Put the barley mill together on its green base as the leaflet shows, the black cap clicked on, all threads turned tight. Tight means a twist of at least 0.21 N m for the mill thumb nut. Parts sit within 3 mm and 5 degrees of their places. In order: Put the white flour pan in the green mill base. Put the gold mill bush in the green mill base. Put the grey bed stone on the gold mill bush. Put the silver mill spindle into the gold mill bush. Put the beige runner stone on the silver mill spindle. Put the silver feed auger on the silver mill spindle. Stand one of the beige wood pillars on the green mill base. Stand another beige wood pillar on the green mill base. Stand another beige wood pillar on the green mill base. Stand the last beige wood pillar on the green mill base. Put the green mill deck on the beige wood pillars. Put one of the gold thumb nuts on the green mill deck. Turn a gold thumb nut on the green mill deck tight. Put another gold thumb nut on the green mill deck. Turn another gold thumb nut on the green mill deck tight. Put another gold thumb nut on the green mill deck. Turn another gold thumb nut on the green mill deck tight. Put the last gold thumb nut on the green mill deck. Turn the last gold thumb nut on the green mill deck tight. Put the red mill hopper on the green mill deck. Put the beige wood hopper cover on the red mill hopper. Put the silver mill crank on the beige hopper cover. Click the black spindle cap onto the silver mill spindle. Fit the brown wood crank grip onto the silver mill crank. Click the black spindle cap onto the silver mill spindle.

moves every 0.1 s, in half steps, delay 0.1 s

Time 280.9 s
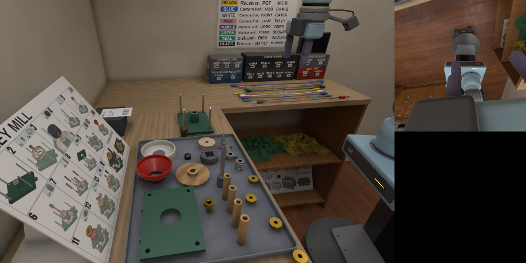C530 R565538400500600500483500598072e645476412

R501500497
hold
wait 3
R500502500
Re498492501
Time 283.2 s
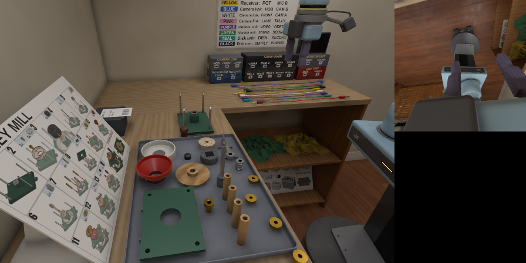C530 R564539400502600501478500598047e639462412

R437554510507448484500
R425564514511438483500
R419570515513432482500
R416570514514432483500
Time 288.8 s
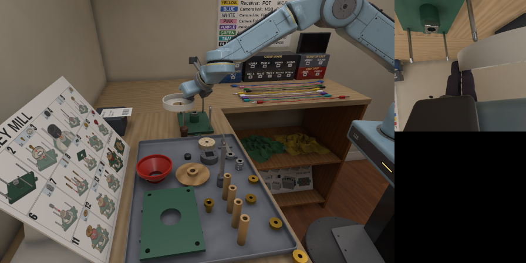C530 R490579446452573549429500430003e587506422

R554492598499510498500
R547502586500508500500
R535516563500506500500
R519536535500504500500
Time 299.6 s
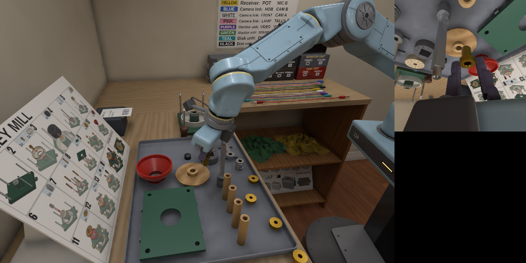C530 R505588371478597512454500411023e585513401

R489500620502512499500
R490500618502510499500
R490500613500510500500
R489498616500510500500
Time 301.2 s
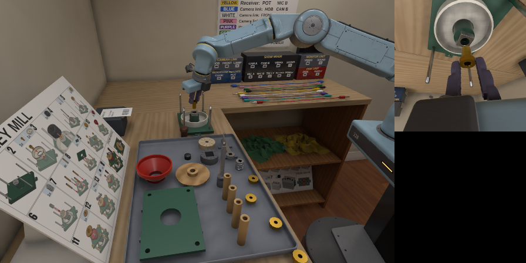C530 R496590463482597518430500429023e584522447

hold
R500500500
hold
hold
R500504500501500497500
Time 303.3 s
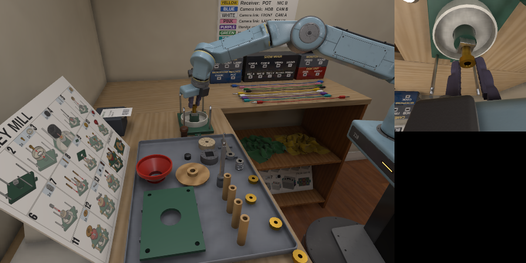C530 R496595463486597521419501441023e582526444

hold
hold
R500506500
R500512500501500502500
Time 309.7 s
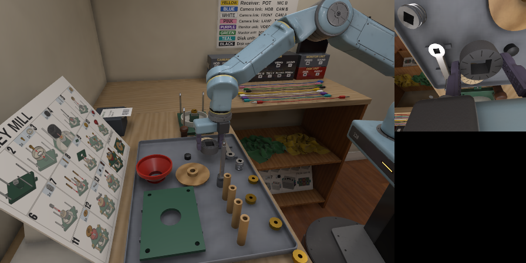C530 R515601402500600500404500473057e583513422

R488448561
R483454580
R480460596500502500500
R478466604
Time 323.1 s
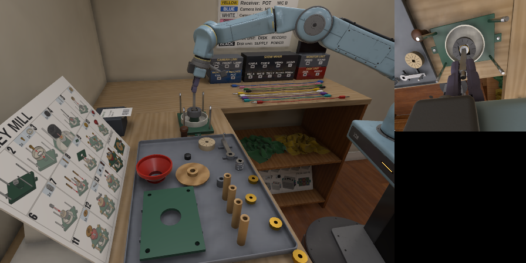C530 R494579459476597495482501598009e585518444

hold
R500502500500500500500
hold
hold
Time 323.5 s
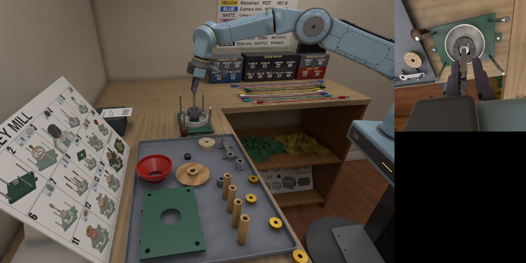C530 R494579459477597495481500598019e584519444

hold
R501494497
R501488497
R501478497
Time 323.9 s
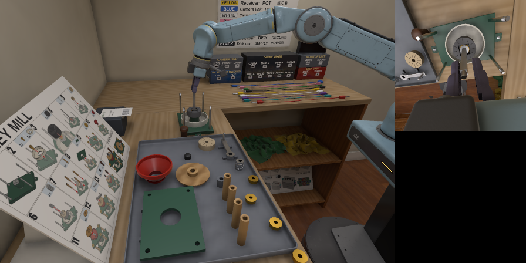C530 R494578459476597495481501598019e585519444

R501468497
R503444496
R508426493502498499540
R518430474502488492540
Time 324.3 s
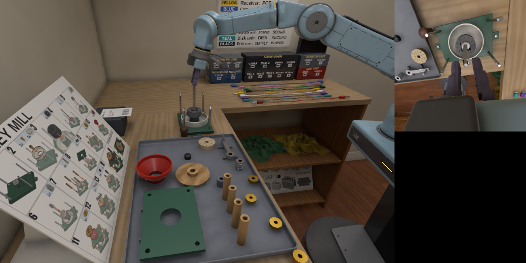C530 R494569458476597495481500598019e585516443

R528458448504476482540
R534500426510458469540
R541534413517444461532
R539556405522440458500
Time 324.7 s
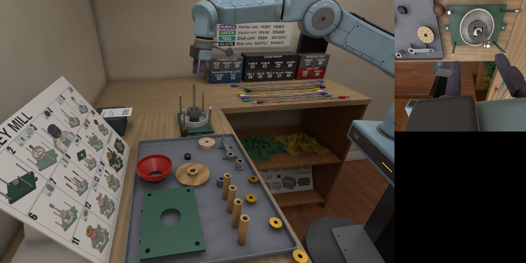C530 R501563446493600498459500591058e585514436

R534562401528438459500
R529562399532438464500
R526560406534438467500
R523554426539438472500
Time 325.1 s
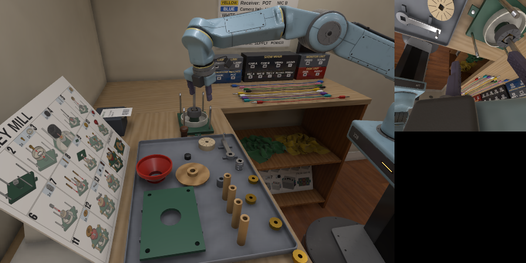C530 R508576426517596522423499563069e580520418

R519550444539442476500
R516554455526464485500
R513562461511486496500
R508570473
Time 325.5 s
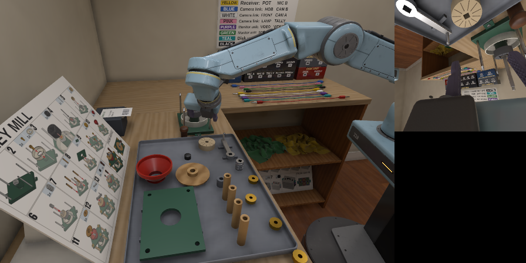C530 R511586414518586548406501535069e580524401

R506574478
R505558488
R503540496
R499518498
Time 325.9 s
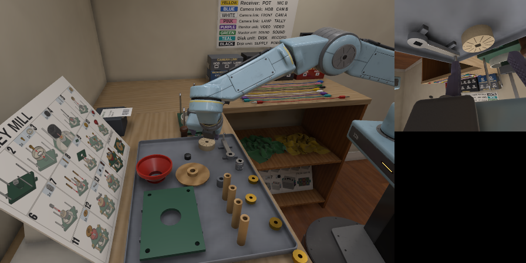C530 R513601410518585550406500534069e579529398

hold
hold
hold
R502500503500490500500e503482510
R504500507500478500500
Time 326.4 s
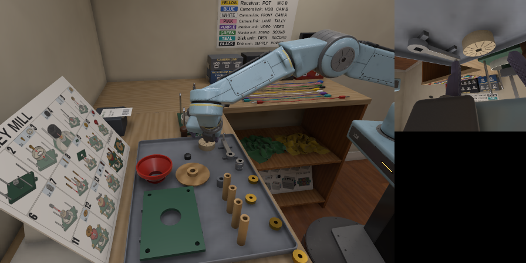C530 R513602410518585549406500534069e579531398

R509502511500460500500
R509506513500450500500
R507518521498462501500
R503530526498480501500
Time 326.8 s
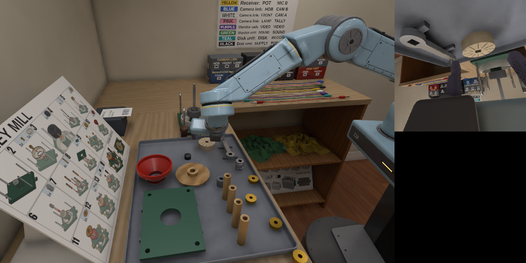C530 R514603412504585553400500508069e582520400

R498536526
R497532520
R497524515
R497516511500500500486
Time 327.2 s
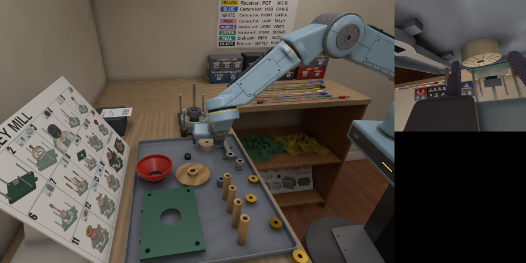C530 R514610417499585552400500499069e581521403

R496508505
hold
R500500500
hold
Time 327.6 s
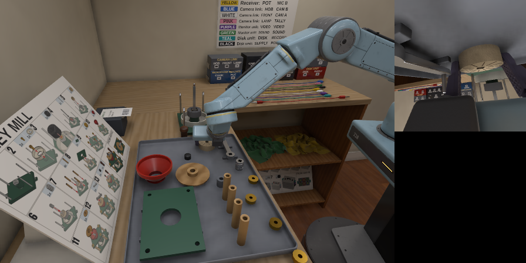C530 R514612418499585552400500499057e580523404

R500500500500500500497
hold
hold
R500486500
R500470500
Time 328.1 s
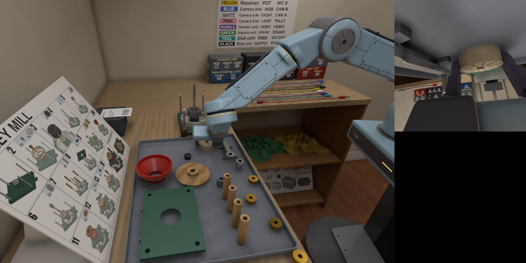C530 R514612418499585552400500499057e580523404

R499446503
R499430507
R497422515
R493420524
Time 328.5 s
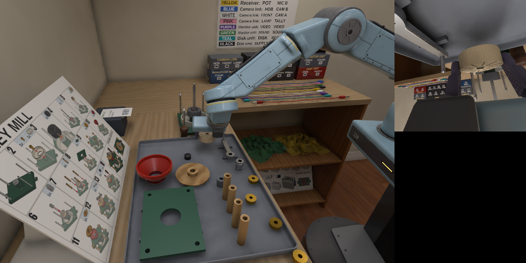C530 R514602419499585552400500499057e583516404

R487422539500496500500
R484424554500490500500
R481426572500486500500
R476426589500484500500
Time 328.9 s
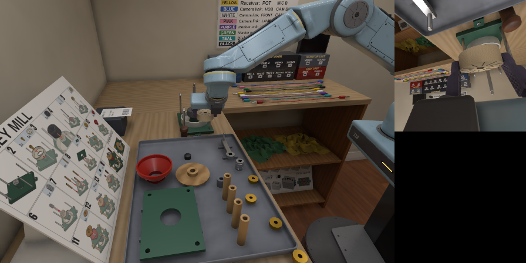C530 R511585427498585552400500495057e586508409

R474428597500484500500
R472430598500484500500
R473432592501484502500
R477442586501486502500
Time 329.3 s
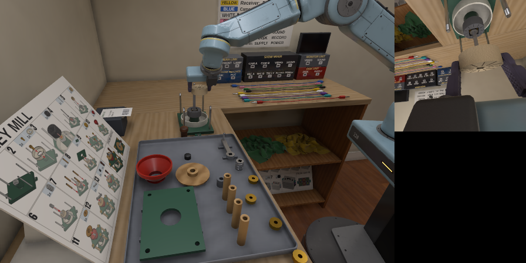C530 R505569447491586551401500483057e588504421

R480470571500488500500
R484502550500492500500
R489522526
R498526508501498502500
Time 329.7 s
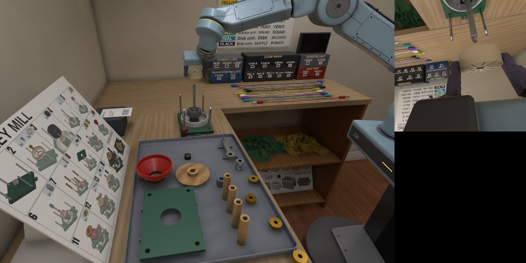C530 R501563463487586550403500474057e588506429

R500518500
hold
R502500499
hold
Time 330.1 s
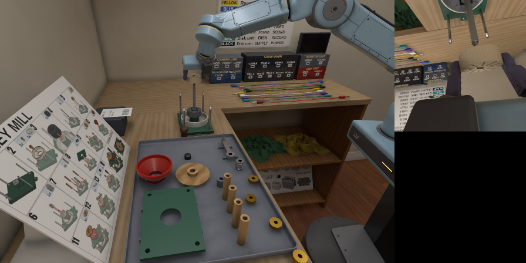C530 R501566464486585550404500474057e587507430

hold
R499504498
R499510498
R500514500
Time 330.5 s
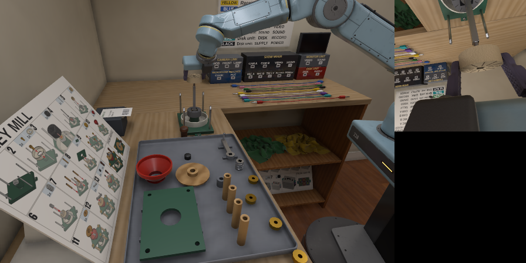C530 R501567464486585550404500474057e587507430

R500516500
R500514500
R500514500
R500512500
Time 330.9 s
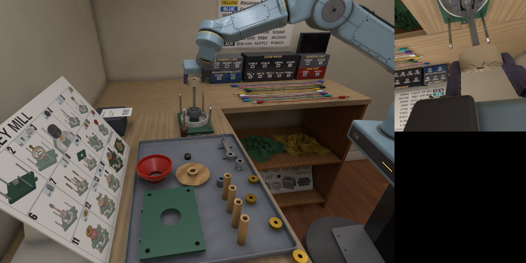C530 R501570464486585550404500474057e587508430

R500512500
hold
hold
hold
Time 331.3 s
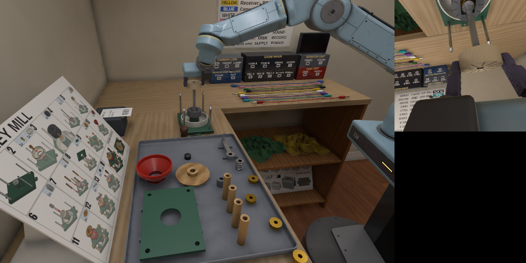C530 R501573464486585550404500474057e586509430

R500512500
R500526500
R500546500
R500558500
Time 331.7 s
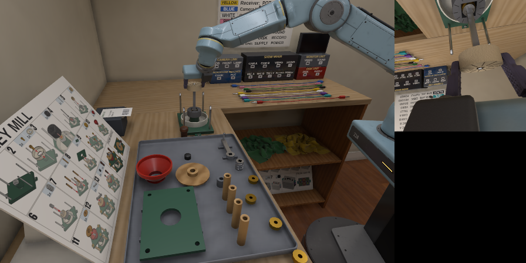C530 R501575464486585550404500474057e586510430

R500568500
R500568500
R501556497
R501542497
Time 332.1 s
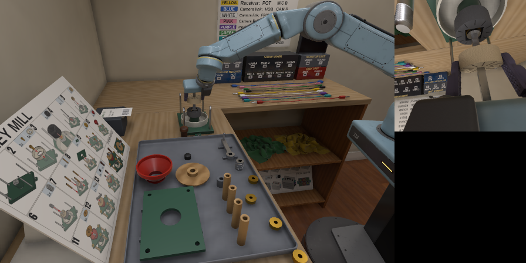C530 R501589464486585550404500474057e583516431

R500528500
R500516500
R500506500
hold
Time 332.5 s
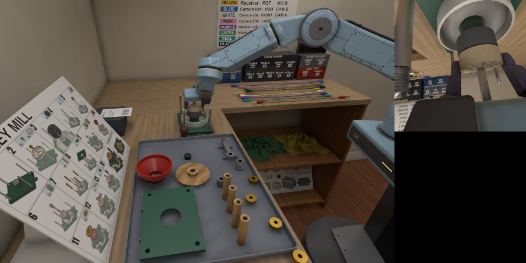C530 R501596464486585550404500474057e582519431

hold
R500502500499500498510
hold
R500500500500500500500
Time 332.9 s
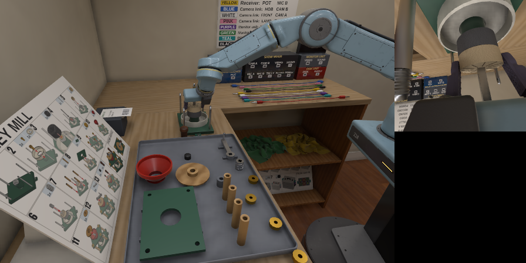C530 R501596464487586550404500474063e581519431

hold
hold
hold
R501496502
R504490503
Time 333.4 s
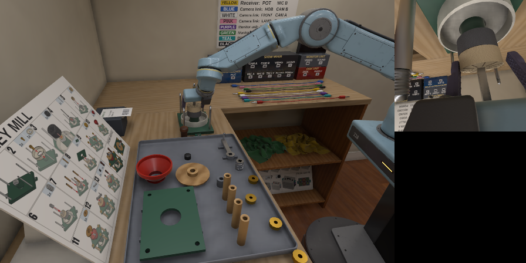C530 R501596464486585550404500474067e581519431

R503480501
R502470499
R500448500
R500426500
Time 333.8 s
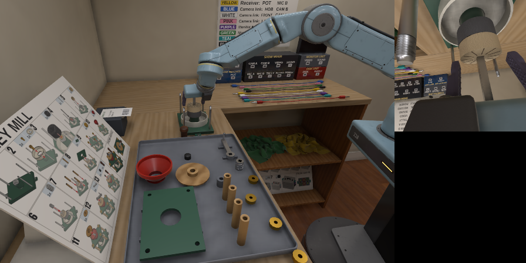C530 R501591464486585550404500474067e583516431

R500408500
R501406497500500500470
R505416488e521464497
R512432473500496500500
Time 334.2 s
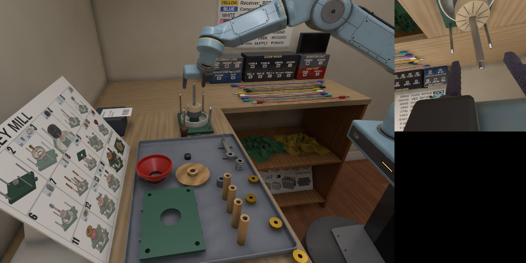C530 R501572463486585550404500473059e586509430

R527476442500492500500
R539522414500490500500
R544546402502488499500
R544548402500488500500
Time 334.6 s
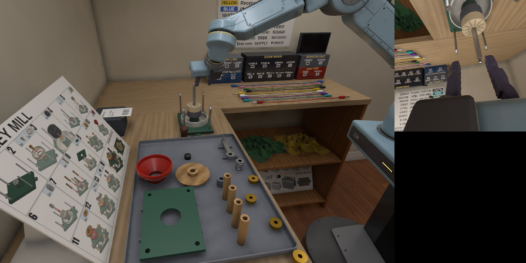C530 R508570449483585549405500468037e592498425

R543546401500488500500
R545548400499486498500
R546546401499486498500
R546546401500488500500
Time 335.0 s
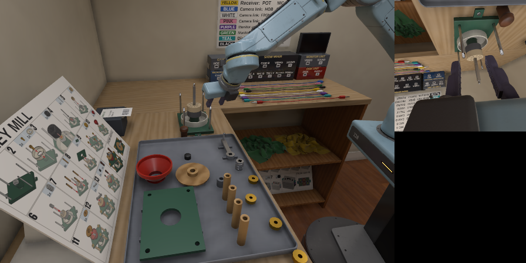C530 R518580428478585547409500458037e596493415

R545548400500488500500
R545548400500488500500
R544546402500488500500
R543546405500488500500e504510450
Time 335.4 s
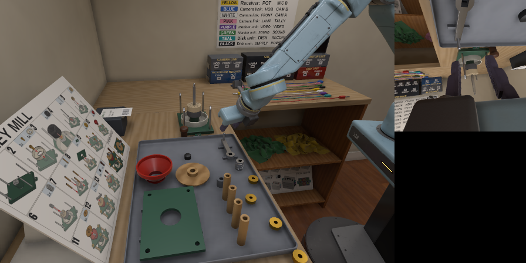C530 R528590407474585546413500450037e598492402

R541544409499488498500
R533534427499490498500
R524526448500494500500
R513516470500496500500
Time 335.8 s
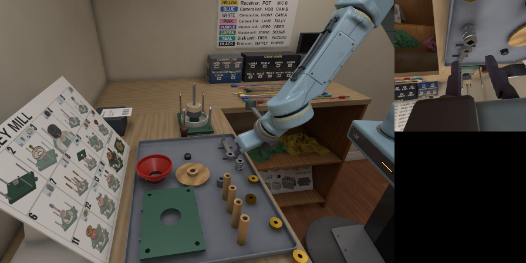C530 R536599389470585543418500443037e599494392

R506508485
hold
hold
hold
R497506504
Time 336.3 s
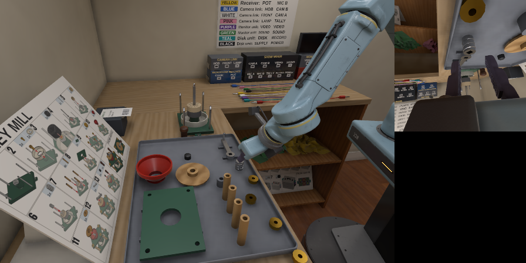C530 R537600386470585543419500442037e599495389

R495514507
R489526513
R485532515
R484532513
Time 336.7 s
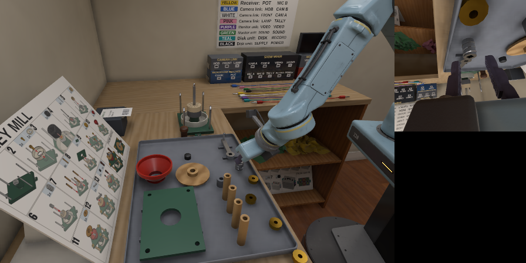C530 R536604388470585543418500442037e598497389

R488528511
R490520508
R491514505
hold
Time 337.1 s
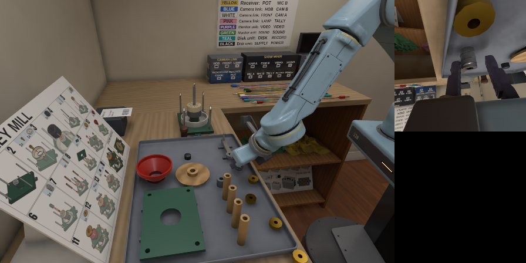C530 R533609390470585543418500442037e594502389

R498502501
R500500500500500500483
hold
hold
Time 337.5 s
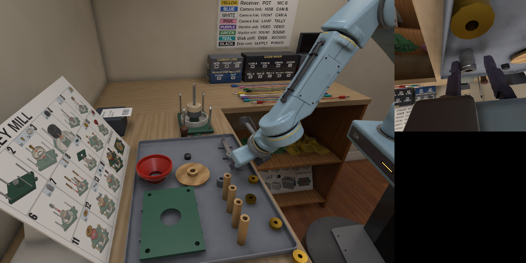C530 R532610390470585543418500442035e594503390

hold
hold
hold
R500488500500500500497
R499474503
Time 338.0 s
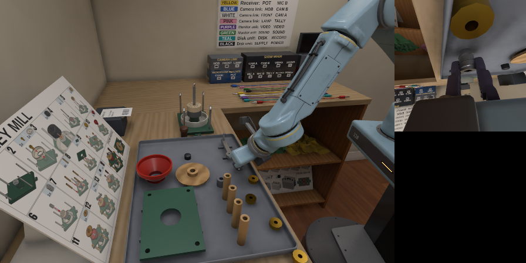C530 R532610390470585543418501442022e594503390

R494458515500498500500
R485450531500494500500
R473446554500488500500
R463448573500482500500
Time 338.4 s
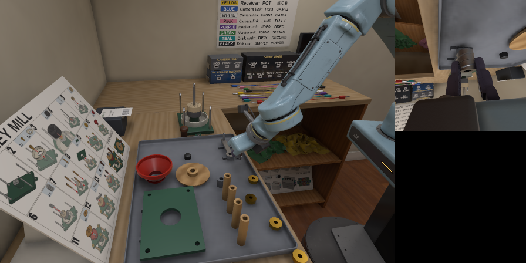C530 R530601395469585542420500439022e596498393

R455448584500480500500
R454446587500480500500
R454444590500480500500
R454446587498480501500
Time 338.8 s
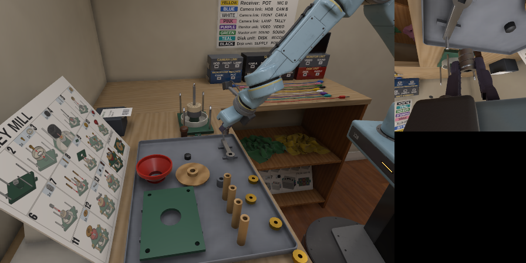C530 R521589413463585537430501428022e598492408

R454446590500480500500
R455446589500480500500
R456446586500480500500
R455446589500480500500
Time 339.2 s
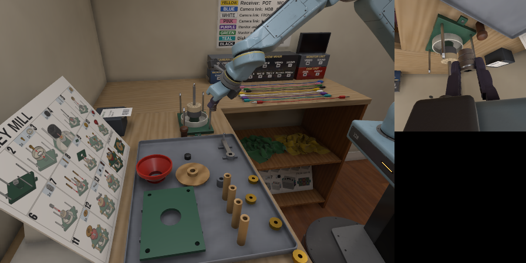C530 R511577432458586531442501419022e599489424

R454446590500480500500
R454448587500480500500
R457450583498480501500
R461456579498482501500
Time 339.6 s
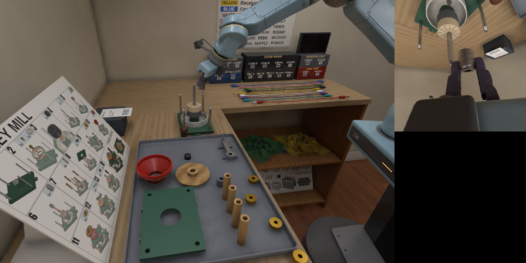C530 R502567449455586525453501412022e600492441

R467474564501484502500
R475496546501488502500
R486514524500494500500
R496522509
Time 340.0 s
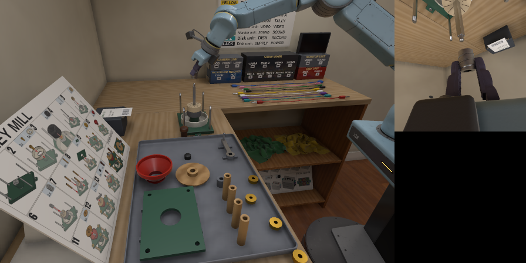C530 R494562463452586518464500407022e599499451

R499516498
hold
hold
hold
R500504500
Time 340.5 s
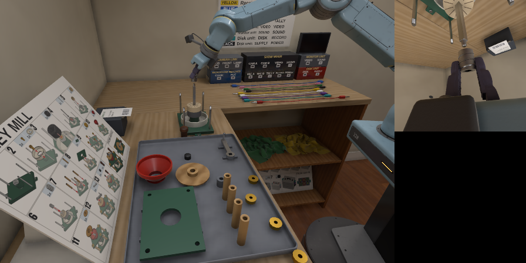C530 R494564463452586518464500407022e598501452

R501510502500498500500
R500516500
R500516500
R502514499
